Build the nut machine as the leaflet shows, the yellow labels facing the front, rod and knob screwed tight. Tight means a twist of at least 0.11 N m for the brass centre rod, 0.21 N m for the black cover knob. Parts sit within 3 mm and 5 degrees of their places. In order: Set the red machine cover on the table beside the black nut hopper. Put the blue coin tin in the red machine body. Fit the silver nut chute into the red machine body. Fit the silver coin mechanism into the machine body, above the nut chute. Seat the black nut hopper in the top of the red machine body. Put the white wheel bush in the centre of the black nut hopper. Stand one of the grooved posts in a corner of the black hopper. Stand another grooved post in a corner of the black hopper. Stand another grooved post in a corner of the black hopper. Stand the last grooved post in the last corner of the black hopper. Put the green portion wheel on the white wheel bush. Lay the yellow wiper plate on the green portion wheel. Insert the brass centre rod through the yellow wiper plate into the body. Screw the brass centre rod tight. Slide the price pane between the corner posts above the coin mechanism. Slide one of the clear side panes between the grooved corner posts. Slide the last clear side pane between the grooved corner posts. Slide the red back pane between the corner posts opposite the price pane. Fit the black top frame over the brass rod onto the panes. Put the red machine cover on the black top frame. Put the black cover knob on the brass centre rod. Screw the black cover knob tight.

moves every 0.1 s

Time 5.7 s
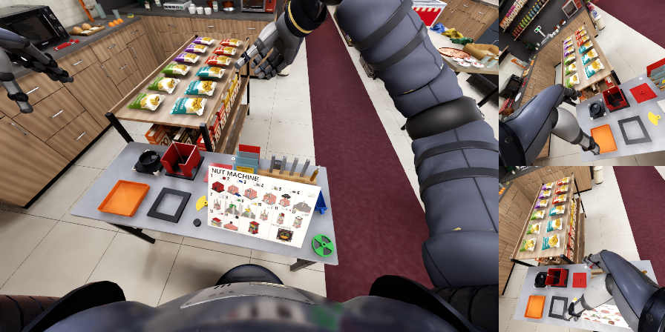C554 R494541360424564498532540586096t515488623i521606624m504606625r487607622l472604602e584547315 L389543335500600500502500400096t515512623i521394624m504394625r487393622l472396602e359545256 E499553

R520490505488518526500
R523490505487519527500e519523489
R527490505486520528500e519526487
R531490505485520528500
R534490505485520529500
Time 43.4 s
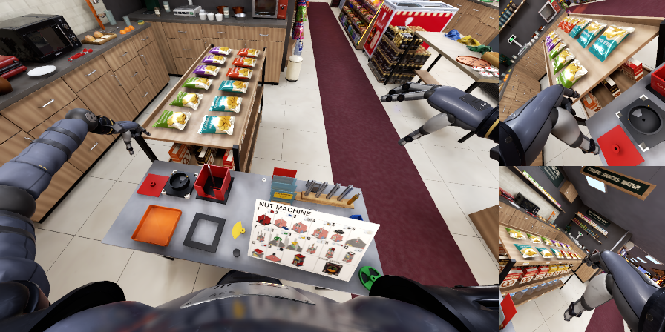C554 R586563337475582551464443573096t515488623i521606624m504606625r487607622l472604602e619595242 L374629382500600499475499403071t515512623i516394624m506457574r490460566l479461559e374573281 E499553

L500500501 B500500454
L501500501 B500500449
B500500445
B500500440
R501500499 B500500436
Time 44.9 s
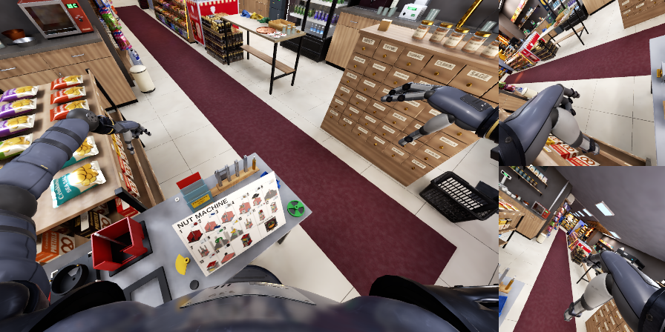C554 R586563337474582551464443573096t515488623i521606624m504606625r487607622l472604602e619595242 L374629382500600500475500403071t515512623i516394624m506457574r490460566l479461559e374573281 E499553

B500500415
B500500416
B500500418
B500500419
B500500421
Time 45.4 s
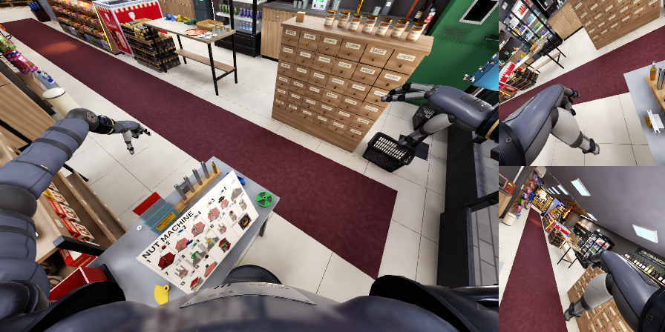C554 R586563337474582551464443573096t515488623i521606624m504606625r487607622l472604602e619595242 L374629382500600500475500403071t515512623i516394624m506457574r490460566l479461559e374573282 E499553

B500500423
B500500426
B500500429
L499500500 B500500433
B500500436
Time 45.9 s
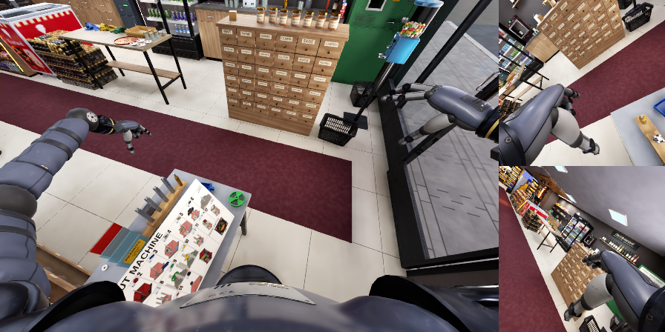C554 R586563337474582551464443573096t515488623i521606624m504606625r487607622l472604602e619595242 L374629382500600500475500403071t515512623i516394624m506457574r490460566l479461559e374573282 E499553

L499500499 B500500440
B500500445
B500500450
B500500455
B500500460
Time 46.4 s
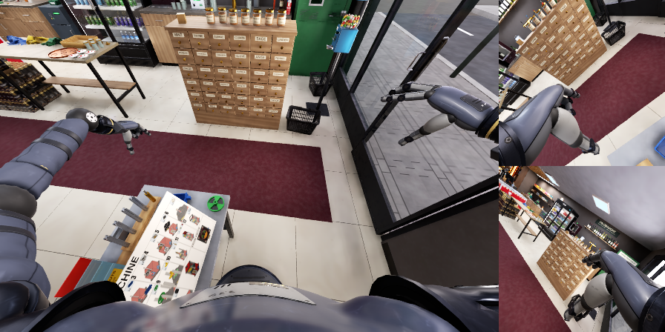C554 R586563337474582551464443573096t515488623i521606624m504606625r487607622l472604602e619595242 L374629382500600500475500403071t515512623i516394624m506457574r490460566l479461559e374573282 E499553

R499500500 L499500499 B500500466
B500500471
B500500477
R499499500 L499500500 B500500483
R499499501 L498500499 B500500489
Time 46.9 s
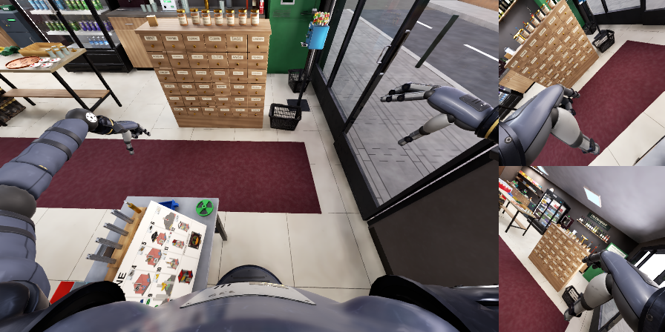C554 R586563337474582551464443573096t515488623i521606624m504606625r487607622l472604602e619595242 L373629382500600500475500403071t515512623i516394624m506457574r490460566l479461559e374573281 E499553

B500500494
R499500500 B506500499
B520500500
B535500501
B545500500
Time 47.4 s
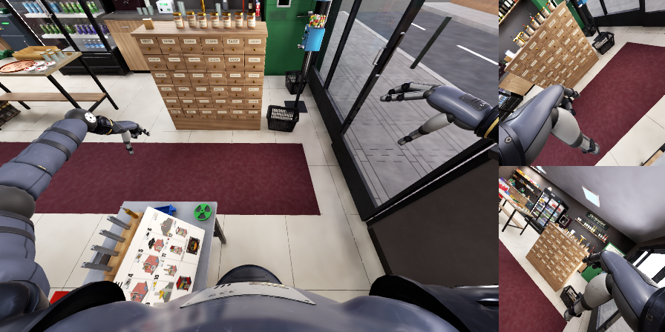C553 R586562337475581552464442573096t515488623i521606624m504606625r487607622l472604602e619595245 L373628383500600501475501403071t515512623i516394624m506457574r490460566l479461559e374573284 E499553

B547500500
B540500500
B526500500
B510500502
B501500514
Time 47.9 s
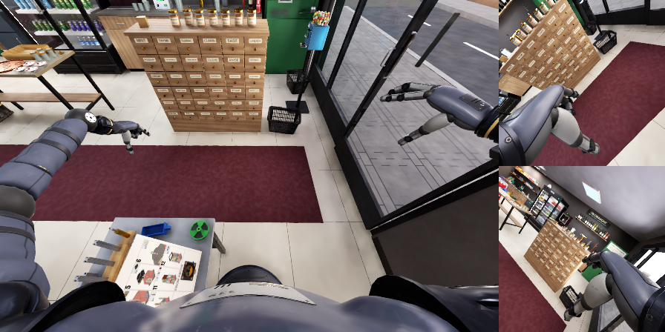C554 R586563336475582551464443574096t515488623i521606624m504606625r487607622l472604602e619595238 L373630380500600499475499403071t515512623i516394624m506457574r490460566l479461559e374573277 E499553

B499500532
R498498496 L498497495501499500500 B499500548
L498504504 B499500557
L498506506 B500500558
R499501504 B501500551
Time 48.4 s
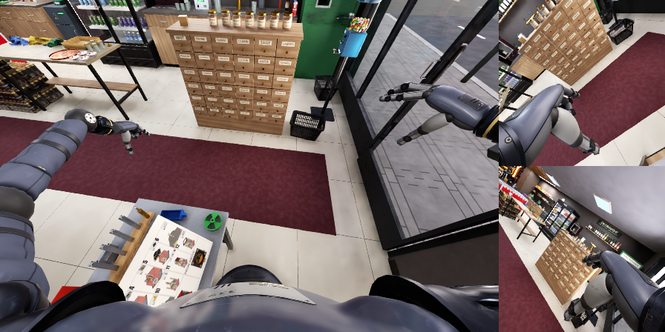C554 R585563337475582551464443574096t515488623i521606624m504606625r487607622l472604602e619595241 L373630381500600500475500403071t515512623i516394624m506457574r490460566l479461559e374573280 E499553

B500500537
R502498494 B500500519
R503499496 L503498499
L504500503
R502502503
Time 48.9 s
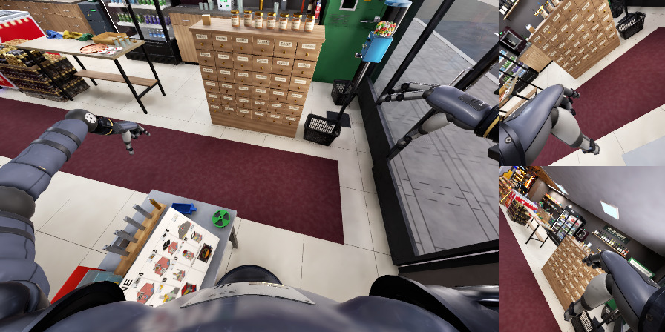C554 R585563337475582552464443573096t515488623i521606624m504606625r487607622l472604602e619595243 L373629382500600500475500403071t515512623i516394624m506457574r490460566l479461559e374573281 E499553

hold
hold
hold
hold
hold
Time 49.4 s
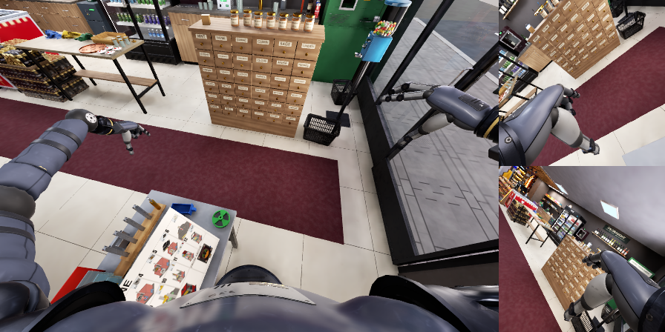C554 R586563337475582552464443573096t515488623i521606624m504606625r487607622l472604602e619595243 L373629382500600500475500403071t515512623i516394624m506457574r490460566l479461559e374573281 E499553

hold
hold
hold
hold
hold
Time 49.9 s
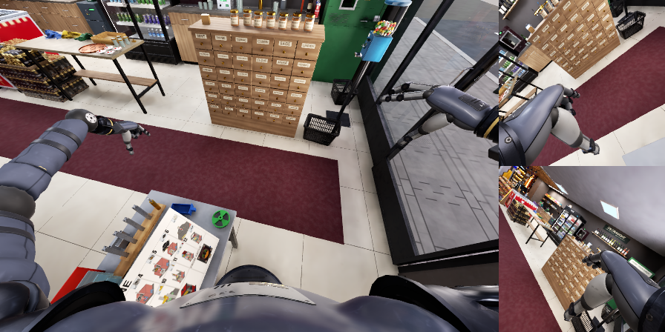C554 R586563337475582551464443573096t515488623i521606624m504606625r487607622l472604602e619595242 L373629382500600500475500403071t515512623i516394624m506457574r490460566l479461559e374573281 E499553

hold
hold
L506505494500503500500t500487502i499507502
L512510487500507499500t500482502i499512502
L516514483500515499500t500484501i500511501
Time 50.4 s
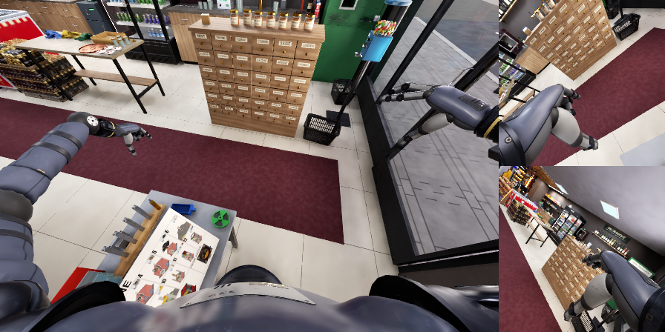C554 R586563337475582551464443573096t515488623i521606624m504606625r487607622l472604602e619595242 L376632379501600500470500404057t515501625i515401626m506457574r490460566l479461559e373574279 E499553

L518516482499522498500t500489500i500511500
L520518481498527498500t500488500i500510500
L521518481498529497500t500485500i500511500
L520518481498531497500t500487500i500511500
L518516482498531498500t500491500i500511500
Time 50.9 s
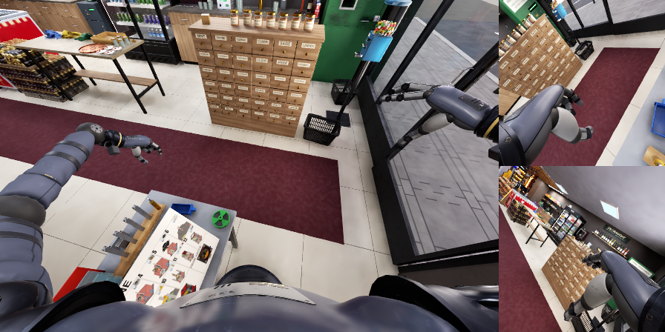C554 R586563337475582551464443573096t515488623i521606624m504606625r487607622l472604602e619595242 L387641369503600496428500431027t515480625i515419626m506457574r490460566l479461559e376580279 E499553

L519516482498531498500t500499500i500512500
L518515483498531499500t500498500i500506500
L517514484497531499500t500501500i500503500
L517514484497531499500t501494499i501506499r500500499
L518514484497530500500t500497500i500503500r500499500
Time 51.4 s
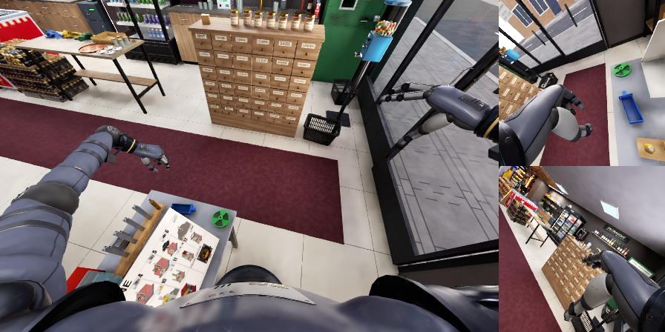C554 R586563337475582551464443573096t515488623i521606624m504606625r487607622l472604602e619595242 L396649359502600490402501483018t515477624i515430626m506457574r490460566l479461559e386583290 E499553

L517514484497530501500t500495499i500506499
L517514484497531501500t500501500i499500500
L517514484497531501500t500501500
L517514484497531501500
L517514484497530501500i500499500e518502511
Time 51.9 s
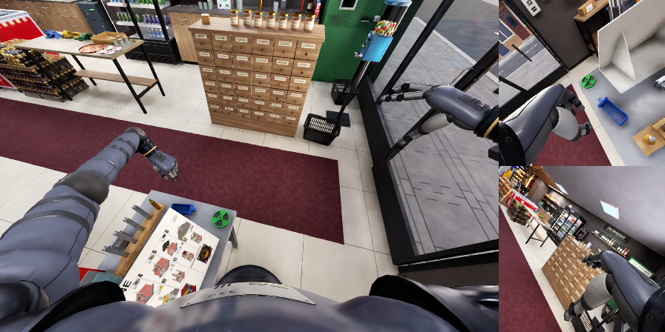C554 R586563337475582551464443573096t515488623i521606624m504606625r487607622l472604602e619595242 L405657350494599487408500540015t515474624i515432625m506457574r490459566l479461559e398585298 E499553

L518515484497530502500r500501500
L518515483498530502500
L519515481498531502500
L519516481498531502500
L519517482498530502500
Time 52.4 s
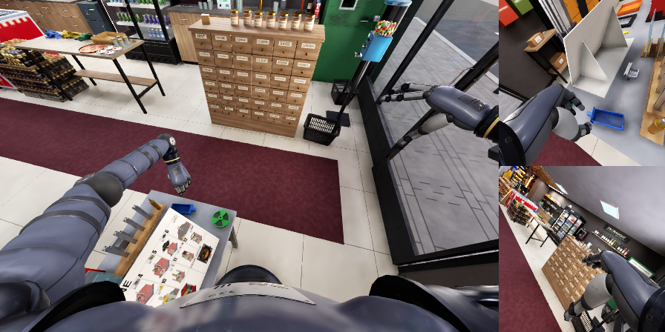C554 R586563337475582551464443573096t515488623i521606624m504606625r487607622l472604602e619595242 L415666341483598490446499584015t515474624i515432625m506457574r490460566l479461559e403589299 E499553

L519519481498530503500
L520522481499530503500
L518526481499529502500e510510498
L512530487500524502500
L506533494500517501500
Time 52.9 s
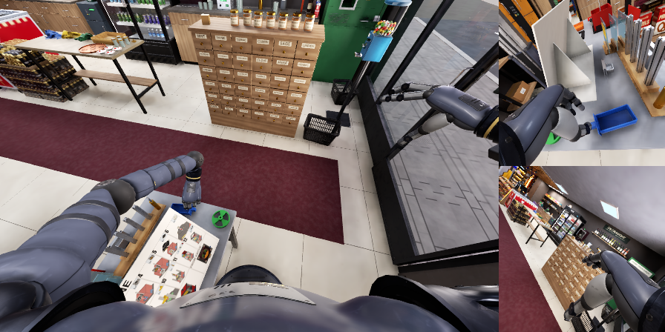C554 R586563337475582551464443573096t515488623i521606624m504606625r487607622l472604602e619595242 L424679332475597500498500600015t515474624i515432625m506457574r490460566l479461559e409595298 E499553

L502529498500509501500
L500521500
L500511500
L500504499
hold
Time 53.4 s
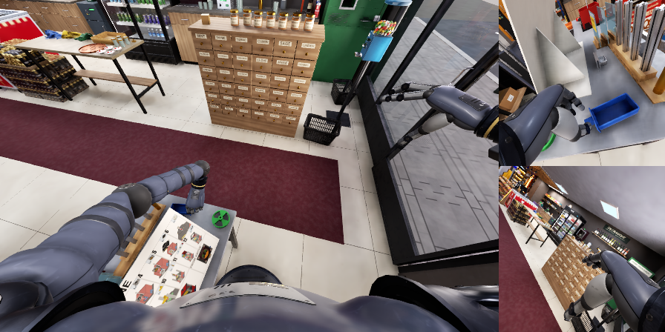C554 R586563337475582551464443573096t515488623i521606624m504606625r487607622l472604602e619595242 L425689331474597502506500600015t515475624i515432625m506457574r490460566l479461559e417599298 E499553

hold
L500508503
L500515505
L501515504500500499500
L501511501
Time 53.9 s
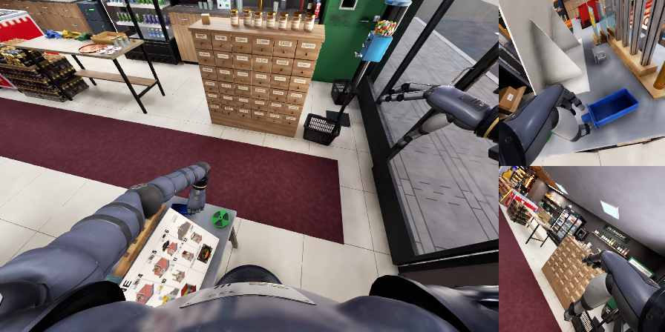C554 R586563337475582551464443573096t515488623i521606624m504606625r487607622l472604602e619595242 L425694333475597501505500600015t515475624i515432625m506457574r490460566l479461559e425600299 E499553

L500508500500500500500
L499505500
hold
hold
hold
Lt500495500i500504500
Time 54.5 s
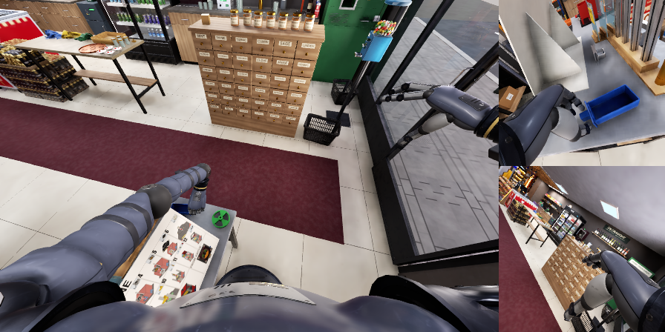C554 R586563337475582551464443573096t515488623i521606624m504606625r487607622l472604602e619595242 L425696333475597501505500600015t515475624i515432625m506457574r490460566l479461559e430601299 E499553

hold
Li500504500
Lt500496500i500505500
hold
Lt500496500i500505500
